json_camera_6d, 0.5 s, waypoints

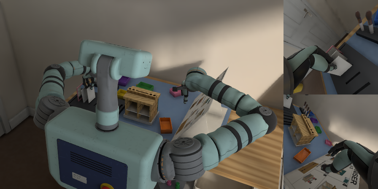R 190 13 1303, -2 76 65, 0 -65 76, 40, tips 13 13 105, 18 66 106, 3 66 105. L -284 -39 1609, 2 82 56, 91 22 -36, 0, tips 12 -32 105, 17 -44 106, 3 -44 106. Base. Camera 1799, 2 -82 -58
{"right": {"position": [0.190, 0.013, 1.303], "rotation": [-1.000, -0.014, -0.018, -0.005, -0.647, 0.762], "gripper": 0.040, "thumb": [0.013, 0.013, 0.105], "index": [0.018, 0.066, 0.106], "middle": [0.003, 0.066, 0.105]}, "left": {"position": [-0.284, -0.039, 1.609], "rotation": [0.419, -0.519, 0.745, 0.908, 0.224, -0.355], "gripper": 0.000, "thumb": [0.012, -0.032, 0.105], "index": [0.017, -0.044, 0.106], "middle": [0.003, -0.044, 0.106]}, "base": [0.000, 0.000, 0.000]}

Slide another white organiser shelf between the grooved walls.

{"right": {"position": [0.190, 0.013, 1.303], "rotation": [-1.000, -0.014, -0.018, -0.005, -0.646, 0.763], "gripper": 0.041, "thumb": [0.013, 0.013, 0.105], "index": [0.018, 0.066, 0.105], "middle": [0.004, 0.067, 0.105]}, "left": {"position": [-0.265, -0.048, 1.557], "rotation": [0.675, -0.105, 0.730, 0.677, 0.481, -0.557], "gripper": 0.000, "thumb": [0.014, -0.044, 0.101], "index": [0.017, -0.036, 0.103], "middle": [0.004, -0.040, 0.104]}, "base": [0.000, 0.000, 0.000]}
